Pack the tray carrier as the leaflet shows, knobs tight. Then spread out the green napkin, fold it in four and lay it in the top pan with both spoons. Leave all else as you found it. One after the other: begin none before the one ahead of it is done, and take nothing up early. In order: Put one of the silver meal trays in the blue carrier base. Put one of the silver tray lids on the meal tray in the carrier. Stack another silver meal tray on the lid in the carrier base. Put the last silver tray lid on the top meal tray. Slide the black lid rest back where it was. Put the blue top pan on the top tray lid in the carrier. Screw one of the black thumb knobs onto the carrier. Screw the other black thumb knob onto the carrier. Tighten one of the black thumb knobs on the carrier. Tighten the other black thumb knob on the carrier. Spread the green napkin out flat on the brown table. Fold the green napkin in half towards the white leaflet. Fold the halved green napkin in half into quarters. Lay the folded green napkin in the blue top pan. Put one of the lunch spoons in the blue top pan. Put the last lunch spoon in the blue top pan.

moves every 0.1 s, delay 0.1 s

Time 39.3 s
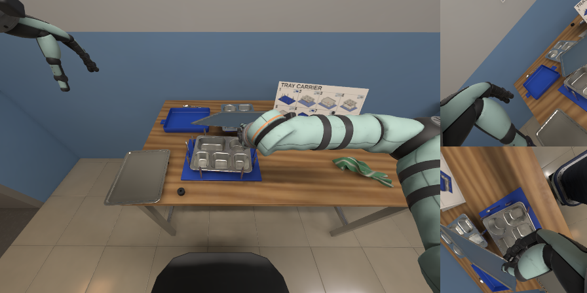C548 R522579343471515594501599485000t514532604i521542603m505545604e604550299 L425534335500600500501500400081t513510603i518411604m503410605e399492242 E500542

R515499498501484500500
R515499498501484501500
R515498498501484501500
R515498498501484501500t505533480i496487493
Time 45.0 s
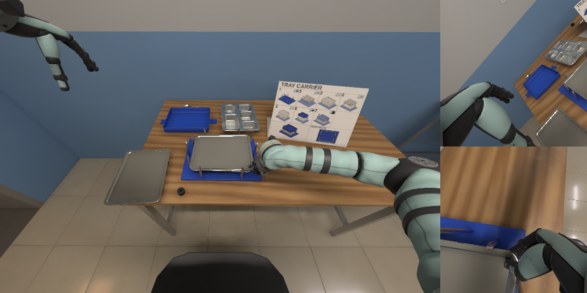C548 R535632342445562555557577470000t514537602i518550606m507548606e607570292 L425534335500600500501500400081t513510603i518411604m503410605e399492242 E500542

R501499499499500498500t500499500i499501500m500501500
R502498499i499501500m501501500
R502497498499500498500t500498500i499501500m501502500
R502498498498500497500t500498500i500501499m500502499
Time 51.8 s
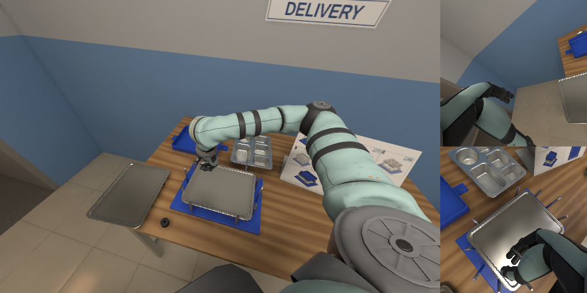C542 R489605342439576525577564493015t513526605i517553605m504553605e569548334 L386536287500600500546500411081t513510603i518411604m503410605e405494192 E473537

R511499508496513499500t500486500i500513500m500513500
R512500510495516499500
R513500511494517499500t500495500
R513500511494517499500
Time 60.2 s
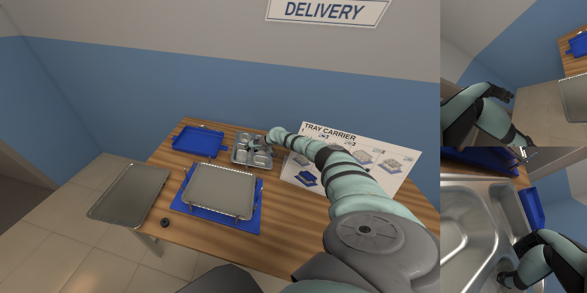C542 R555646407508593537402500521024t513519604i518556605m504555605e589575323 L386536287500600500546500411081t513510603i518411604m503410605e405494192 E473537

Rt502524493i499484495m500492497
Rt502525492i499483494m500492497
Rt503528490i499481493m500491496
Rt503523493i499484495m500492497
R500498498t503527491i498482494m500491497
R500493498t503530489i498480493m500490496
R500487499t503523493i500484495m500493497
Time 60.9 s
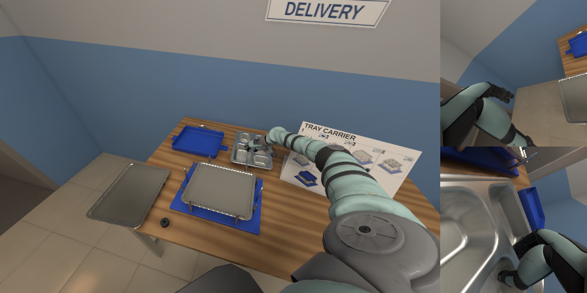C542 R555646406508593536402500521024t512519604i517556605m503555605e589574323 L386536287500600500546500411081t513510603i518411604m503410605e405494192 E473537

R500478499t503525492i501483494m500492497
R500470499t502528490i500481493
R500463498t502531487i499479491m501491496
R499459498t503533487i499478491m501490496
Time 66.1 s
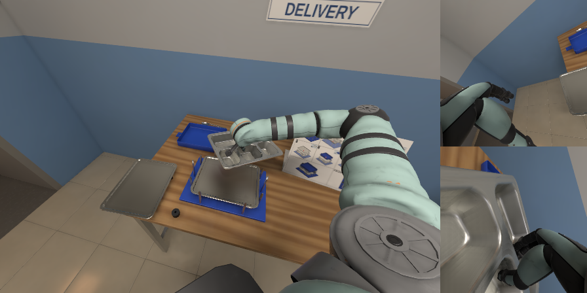C542 R530609371541590514470499596023t515519604i516556605m504554604e589545327 L386536287500600500546500411081t513510603i518411604m503410605e405494192 E473537

R488498483501514499500i501478490m501492497
R488498483500514499500
R488499483500514499500t499532487
R488499484501515499500i499476490m500493498
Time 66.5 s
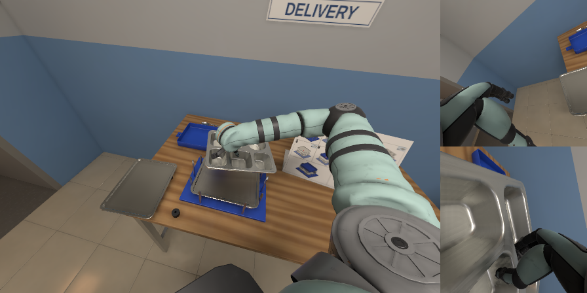C542 R525609364544590506491498600023t517520604i518556605m505554605e579546331 L386536287500600500546500411081t513510603i518411604m503410605e405494192 E473537

R488498484501515499500
R488498483501514500500
R489498483501514500500i494475488m499491496
R489500484501514499500
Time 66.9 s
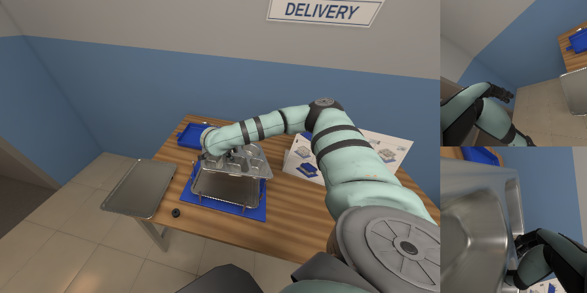C542 R520610357545589497513496599023t512520604i522555605m505556606e568544334 L386536287500600500546500411081t513510603i518411604m503410605e405494192 E473537

R491507487500512499500
R494514491500508500500i497476489
R497520495500504500500
R500522497
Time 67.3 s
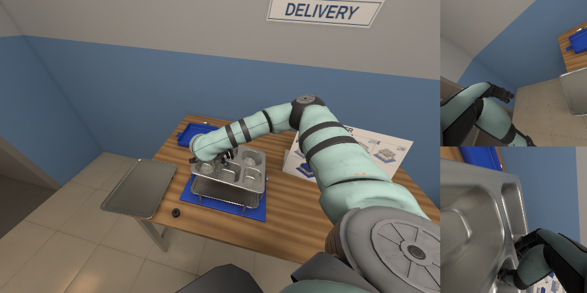C542 R517616353545589492526496596022t514520604i520555605m504554605e559546336 L386536287500600500546500411081t513510603i518411604m503410605e405494192 E473537

R501520499
R501518499
R500515499
R500511499
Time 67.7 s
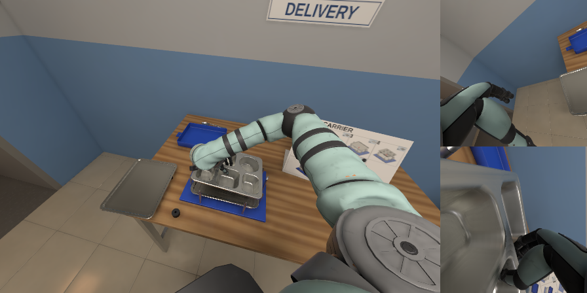C542 R517625353545589492526496596022t513520604i521555605m504554605e558552336 L386536287500600500546500411081t513510603i518411604m503410605e405494192 E473537

R501506498
R501500499
hold
hold
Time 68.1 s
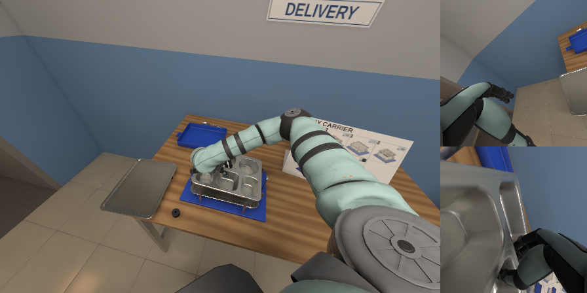C542 R517627353545589492526496596022t514520604i521555605m504554605e557554336 L386536287500600500546500411081t513510603i518411604m503410605e405494192 E473537

Rt504532487i496475488
hold
hold
R501498499i499477490m501492497
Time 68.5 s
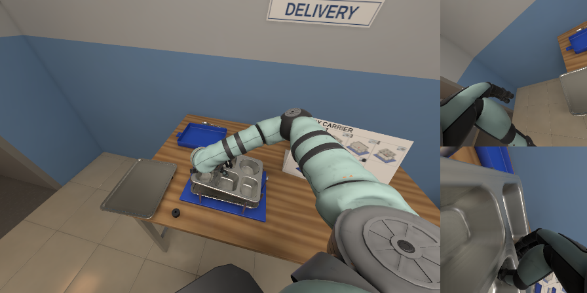C542 R517627353545589492526496596022t514520604i517555605m504554605e558554336 L386536287500600500546500411081t513510603i518411604m503410605e405494192 E473537

hold
hold
R500498499500500499500t502532487i503480492
R499498499499499498500
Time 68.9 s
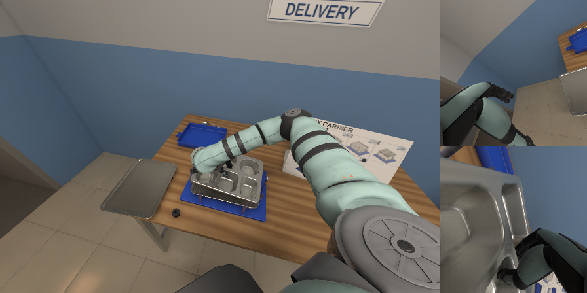C542 R517628353546589492526496597022t515520604i514555604m504554605e558554335 L386536287500600500546500411081t513510603i518411604m503410605e405494192 E473537

R499498498498498497500
R498498498498498496500t501532487i498477490
R498498499498498496500
R498498499499498497500i496476489
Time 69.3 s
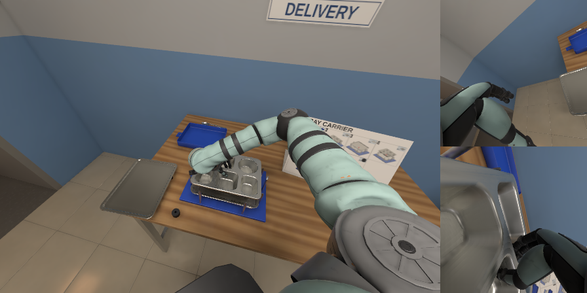C542 R517628352551585490523497597022t515519604i523554605m505554605e555554336 L386536287500600500546500411081t513510603i518411604m503410605e405494192 E473537

Ri494475488m500493498
hold
Ri497477489
hold
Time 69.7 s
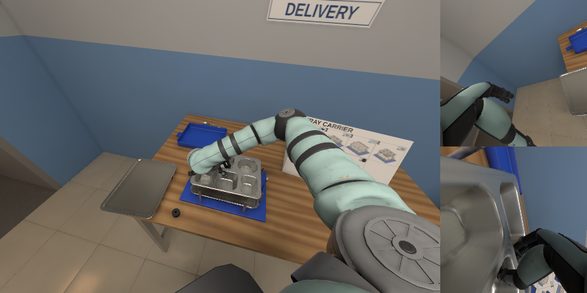C542 R516628352552585491522497598022t515520604i519554605m505554605e554554336 L386536287500600500546500411081t513510603i518411604m503410605e405494192 E473537

hold
R501498499500500499500
R501497499501501499500i496476488
R501497499503501499500
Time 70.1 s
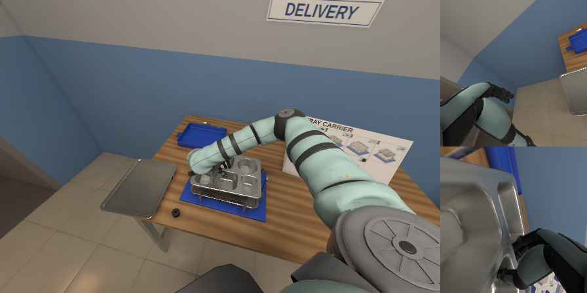C542 R517627352553584491523496597022t515520604i520554605m505554605e553554336 L386536287500600500546500411081t513510603i518411604m503410605e405494192 E473537

R501498498503501498500
R500498498502501498500i500479491
R500497499502501498500e496503500
R501497499i498477490e498503500
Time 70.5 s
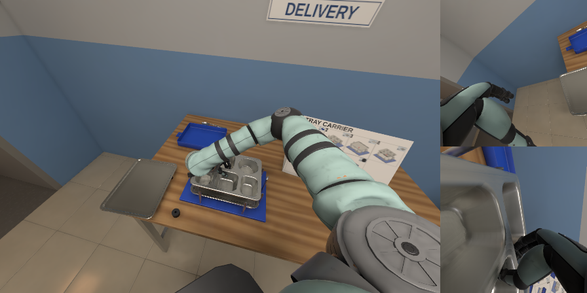C542 R517627352555583493524492597021t514520604i525553604m506554605e551553336 L386536287500600500546500411081t513510603i518411604m503410605e405494192 E473537

Ri492475487
hold
Rt505532487i499478490
hold
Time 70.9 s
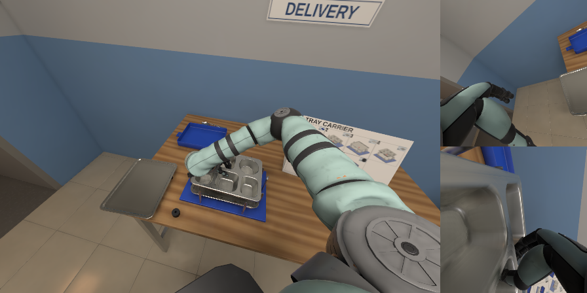C542 R517627352555583493524491597021t512520604i516554604m505554605e551553335 L386535287500600500546500411081t513510603i518411604m503410605e405494192 E473537

R500499499i500480491
R500501499i502481492m500493497
R500503499i503482493
R500504499
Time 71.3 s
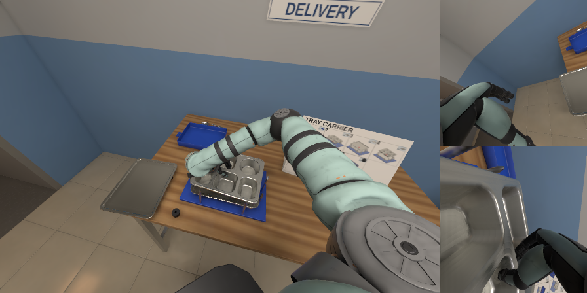C542 R517628352555583493524491597021t513520604i513554604m504553605e551555335 L386535287500600500546500411081t513510603i518411604m503410605e405494192 E473537

R501503500
R501502500
R501502499
hold
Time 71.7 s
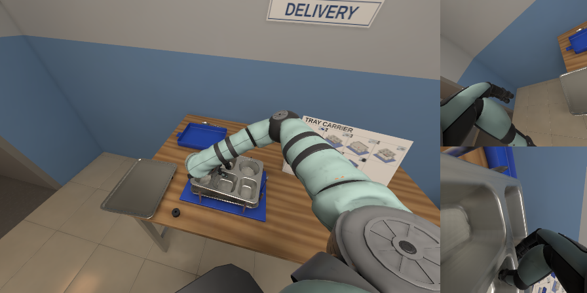C542 R516630352555583494524491597021t512521604i514555604m504554605e550556336 L386535287500600500546500411081t513510603i518411604m503410605e405494193 E473537

Rt503531487i503480492
hold
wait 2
R501502499500499500500i502479491
R501502499500497500500
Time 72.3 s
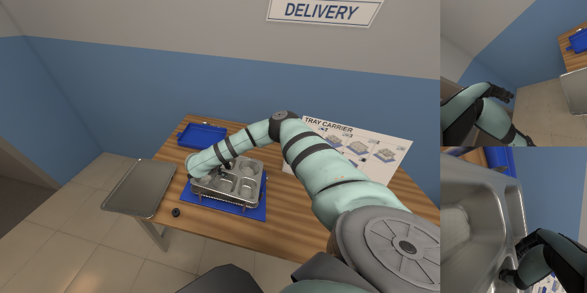C542 R516629353555583494524491597021t512521604i515555605m505554605e550556336 L386535287500600500546500411081t513510603i518411604m503410605e405494193 E473537

R500502499500497500500i500478490
R500502499499497500500i497476489
R500502499499496500500
Ri500477490
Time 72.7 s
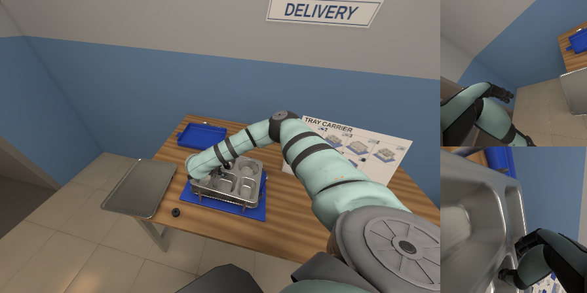C542 R516629353556583496520491597021t513521604i517555605m505554605e551556336 L386536287500600500546500411081t513510603i518411604m503410605e405494193 E473537

R501502498500498500500
R501502498500498500500i502478491
Ri504479492m501492497
hold
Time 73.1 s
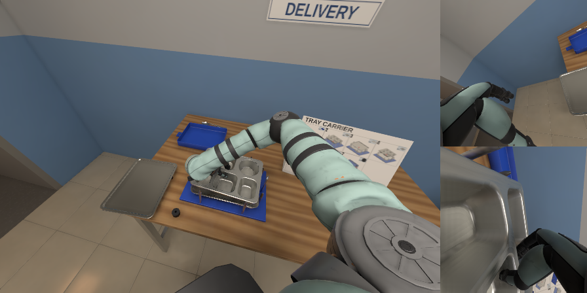C542 R516630352556583498518491598021t511521604i514555605m504554605e551556336 L386536287500600500546500411081t513510603i518411604m503410605e405494192 E473537

hold
R501499499t503529488i502477491
R501496499
R501495499i499476489
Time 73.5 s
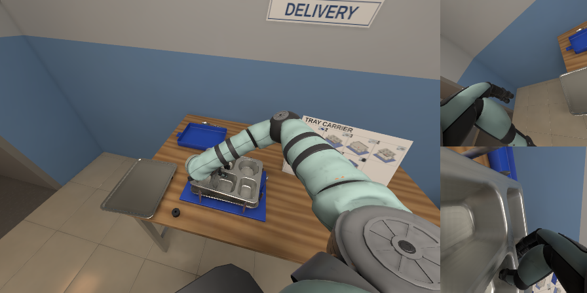C542 R516629352556583498518491598021t514521604i522555605m505554605e551555336 L386535287500600500546500411081t513510603i518411604m503410605e405494192 E473537

R501493499t501531487i492476488m499494497
hold
Rt503530488i500479491m500493497
hold
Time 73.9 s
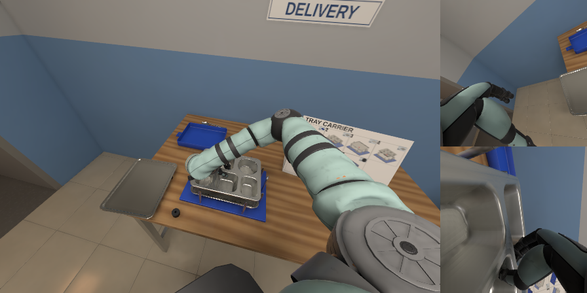C542 R516628352556583498518491598020t512521604i518554604m504554605e552554335 L386535287500600500546500411081t513510603i518411604m503410605e405494192 E473537

hold
R501499500500501500500
R501501500500502500500
R500502500500503500500
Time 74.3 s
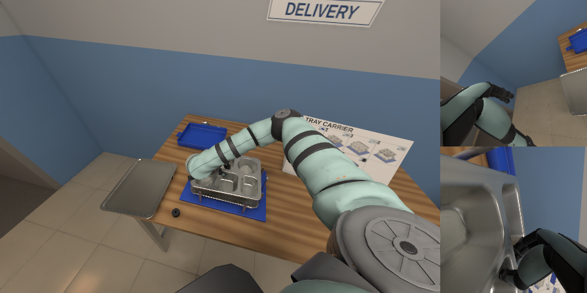C542 R516628352556583497519491598020t512521604i517554604m505554605e551555335 L386535287500600500546500411081t513510603i518411604m503410605e405494192 E473537

R500502500
R501500499500501500500
hold
hold
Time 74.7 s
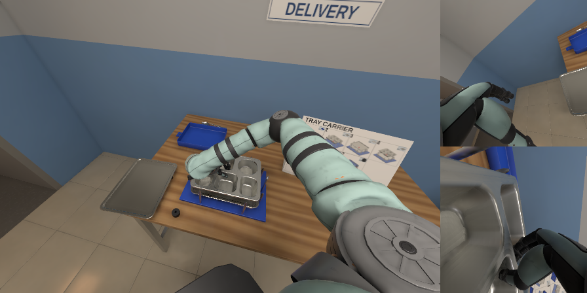C542 R516629352556583496521491597020t512521604i517554604m505554605e550555335 L386535287500600500546500411081t513510603i518411604m503410605e405494192 E473537

R501499499t503523492i500484493m499495498
Rt501508498i500494498m500498499
Rt500499500i500501500m500501500
Rt500499500i499501500m501501500
Rt500499500i499501500m500502500
Rt500498500i500502500m500502500
Rt500497500i500503500m500504500
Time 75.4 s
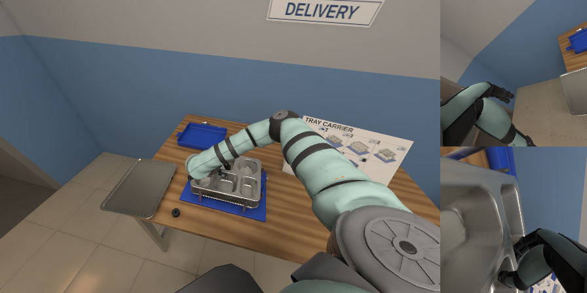C542 R516630352556583496521491597026t512518604i517557605m505556605e550555335 L386535287500600500546500411081t513510603i518411604m503410605e405494192 E473537

R501493500t500494500i500508500m500508500
R501485500t500496500m499507500
R500478499
R500472499t501500500
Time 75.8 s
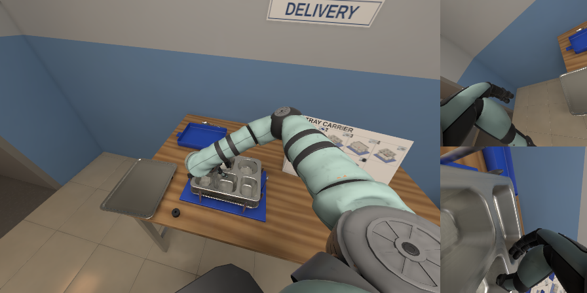C542 R516624352556583496521491597038t512513604i517564605m504564605e551551336 L386535287500600500546500411081t513510603i518411604m503410605e405494192 E473537

R501465499e500468499
R501462499e498462497
R501469500e497468496
R501480499e498481497
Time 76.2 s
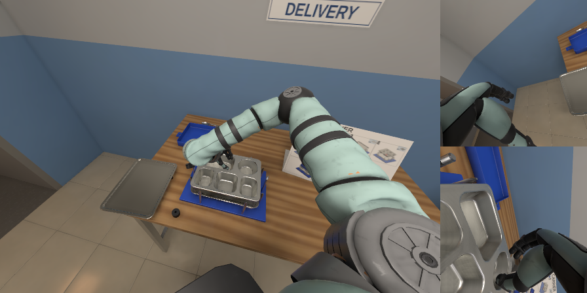C542 R516610352556583496521491597038t513514604i517565605m504564605e551536335 L386536287500600500546500411081t513510603i518411604m503410605e405494192 E473537

R501490499e500493499
hold
hold
hold
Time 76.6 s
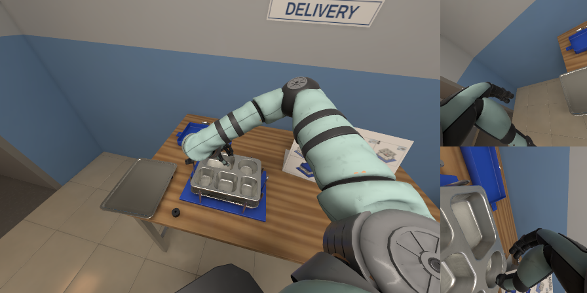C542 R516608352556583496521491597038t513514604i517565605m504564605e551534334 L386535287500600500546500411081t513510603i518411604m503410605e405494192 E473537

hold
B501506500
B503515500
B506526500
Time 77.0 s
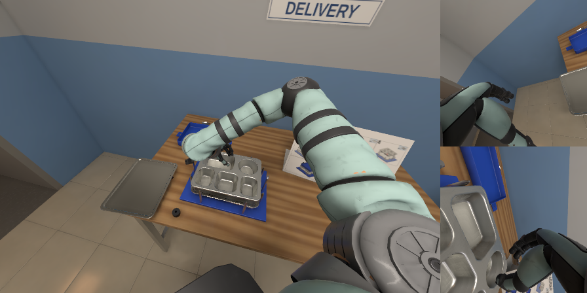C542 R516608352555583495521491597038t513514604i517565605m504564605e549534334 L386535287499600500546500411081t513510603i518411604m503410605e403494192 E473537

B509536501
B511544501
B512551500
B513557500
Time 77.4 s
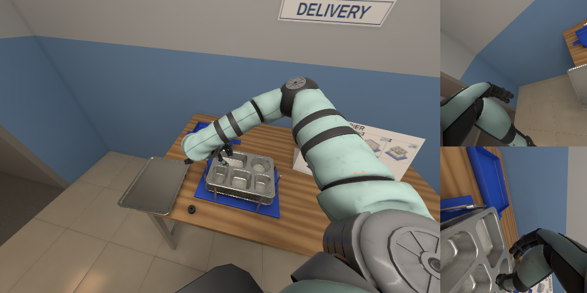C542 R516608352556583495521491597038t513514604i517565605m504564605e550534334 L386535287500600500546500411081t513510603i518411604m503410605e405494192 E473537

B514561501
B515564501
B515564501
B515562501
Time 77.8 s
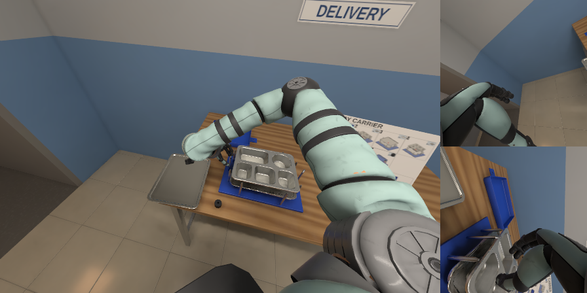C542 R516608352556583496521491597038t513514604i517565605m504564605e551534334 L386535287500600500546500411081t513510603i518411604m503410605e405494192 E473537

B514559500
B513554500
B512547501
R504499500 B510540501
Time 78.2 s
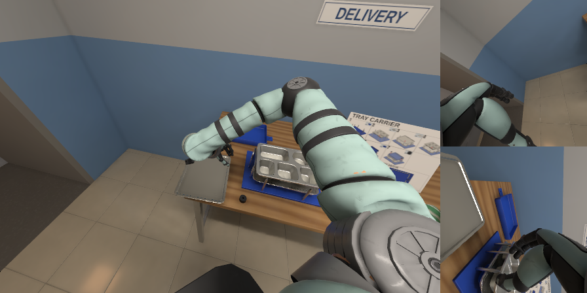C542 R517607352556583496521491597038t513514604i517565605m504564605e553534335 L387536287500600500546500411081t513510603i518411604m503410605e407494192 E473537

B507531500
B504520500
R503499500500500501500 B502509500
hold
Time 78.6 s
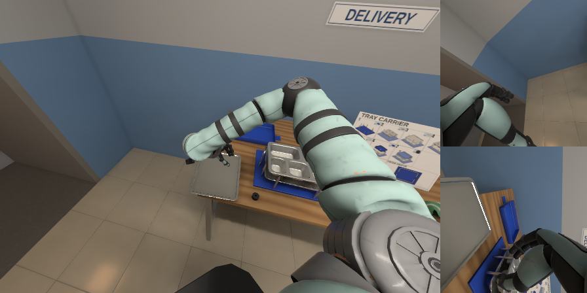C542 R518607352556583496521491597038t513514604i517565605m504564605e554534335 L387536287501600500546500411081t513510603i518411604m503410605e408494193 E473537

hold
R502499500
hold
hold
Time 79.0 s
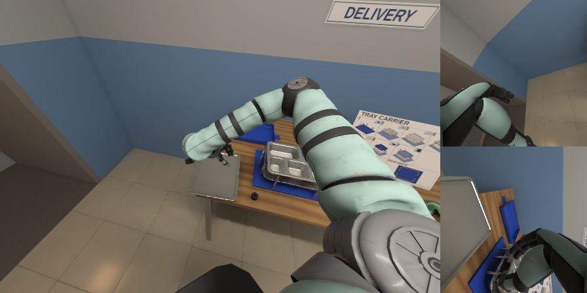C542 R516608352555583495521491597038t513514604i517565605m504564605e550534334 L386535287500600500546500411081t513510603i518411604m503410605e404494192 E473537

hold
hold
hold
R501499499499498500500t500501500
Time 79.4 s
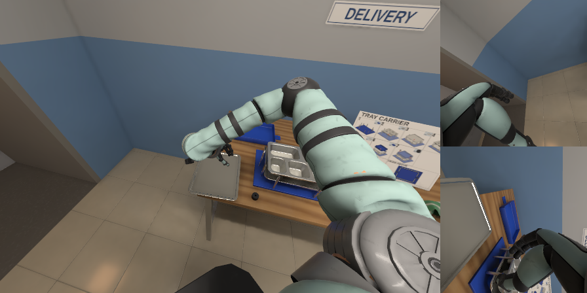C542 R516608352556583495521491597038t513514604i517565605m504564605e551534334 L386535287500600500546500411081t513510603i518411604m503410605e405494192 E473537

R498499498497496501500t500507500i501494500m500494500
R495500497495492501500t500511500i501489500m500490500
R493500497494488501500t500508499i500496500m500498500
R491500496492486501500t500499500m499500500
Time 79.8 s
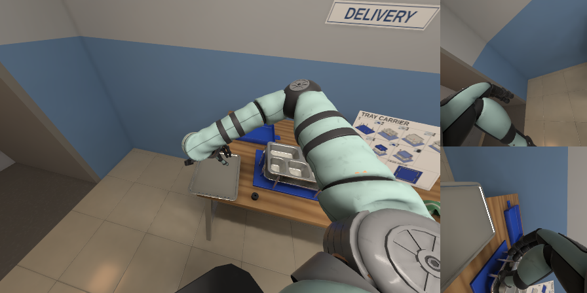C542 R514608351555583496512497599024t513521604i518558605m504558605e553535335 L386535287500600500546500411081t513510603i518411604m503410605e405494192 E473537

R491500495491485502500t500502500i500497500m500496500
R491500496491484502500i500497501m500496501
R491500496491484502500i500497500m500496500
R491501495491485502500t500505499i500497499m500498499
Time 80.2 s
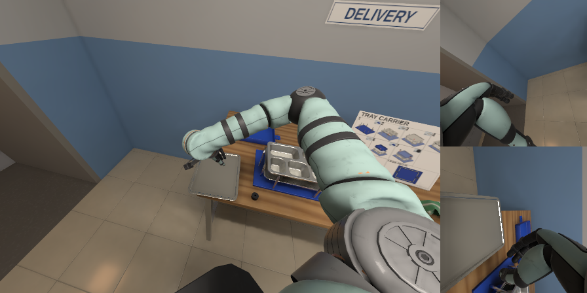C542 R509609350554584498486512598019t513524604i518556605m504555606e559540335 L386535287500600500546500411081t513510603i518411604m503410605e405494192 E473537

R491501495491485502500t501518494i500488496m500493497
R491500495491485501500t500499500i500499500m500499500
R491500496491484501500t501508498i500495499m500497499e508513500
R490500496491484502500t499492503i500505502m500503501
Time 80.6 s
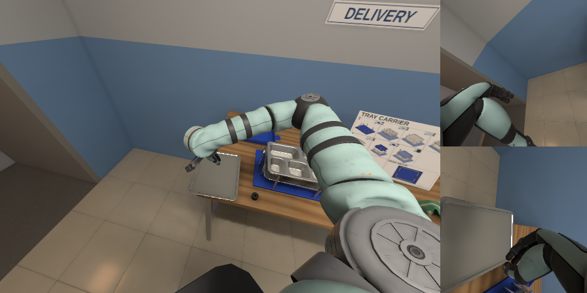C542 R505609348553585499463525589007t513531602i518550604m504551604e562545335 L386535287500600500546500411081t513510603i518411604m503410605e405494192 E473537

R491501495491485502500t500503500i500498500m500499500
R491501495491485502500t499493502i500504501m500502501
R490500495491485502500i500503501
R490500496491484501500m500502501
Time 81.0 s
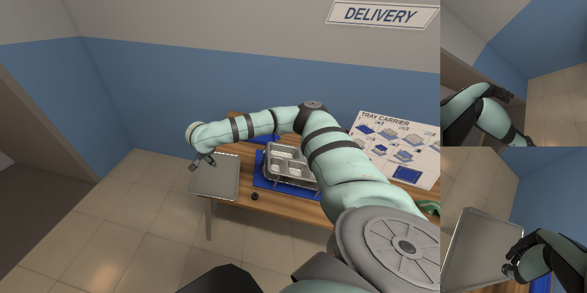C542 R500610346551586499443535574012t513527604i518552605m504553605e564549335 L386535287500600500546500411081t513510603i518411604m503410605e405494192 E473537

R490501496492484499500
R490501495492484499500
R490500495493484498500
R490500495494483497500
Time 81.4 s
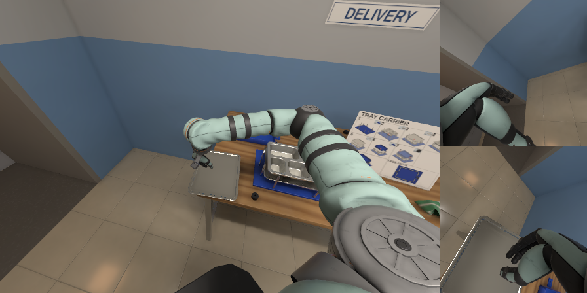C542 R495611345553585502428544553016t512525604i518554605m504554605e562552335 L386535287500600500546500411081t513510603i518411604m503410605e405494192 E473537

R490501494494483496500
R490501494495484496500
R490501495496484495500
R490501495496483494500
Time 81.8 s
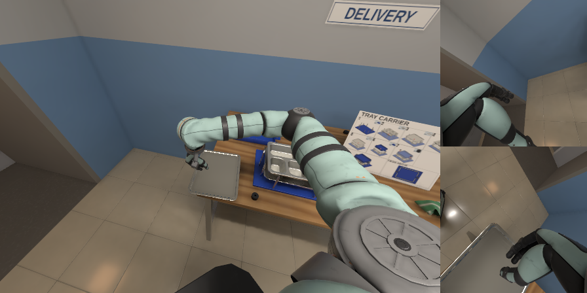C542 R491612343558581509421553529016t512525604i518554605m504554605e557554336 L386535287500600500546500411081t513510603i518411604m503410605e405494192 E473537

R490501494497483494500
R490500494497484494500
R490500495497484494500
R490500495497484494500
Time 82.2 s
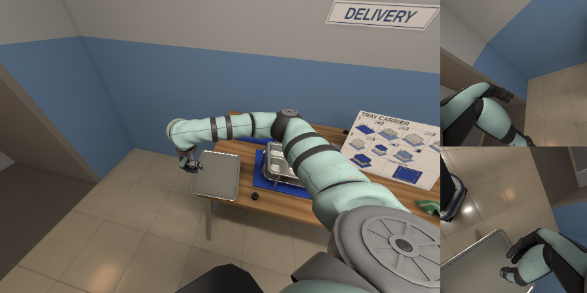C542 R486613341562576521422562506016t512525604i518554605m504554605e549555335 L386535287500600500546500411081t513510603i518411604m503410605e405494192 E473537

R491501494498484494500
R491501494498483493500
R490501495497483493500
R490501494497484494500
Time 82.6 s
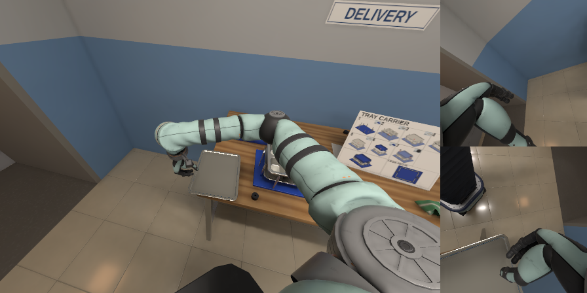C542 R481613339562571534430570484016t512525604i518554605m504554605e542556334 L386535287500600500546500411081t513510603i518411604m503410605e405494192 E473537

R491500494498484494500
R491500495497483494500
R492503495497484494500e484509495
R492511494498486494500e484515494
